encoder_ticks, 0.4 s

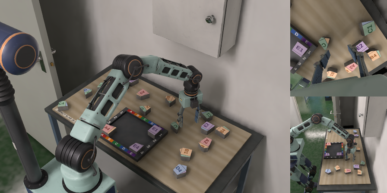R joints -8 56 -25 73 26 57 -81, 638 -73 908, 0 0 -100, 86 -52 0, 73. Torso joints 408. Base. Camera -397 -698 2094, 57 50 -65, 64 -77 -3
1961,2691,1758,2873,2339,2692,1131,73,408,0,0,2048

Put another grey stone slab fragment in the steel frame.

2082,2799,1831,2620,2267,2792,854,73,408,0,0,2048
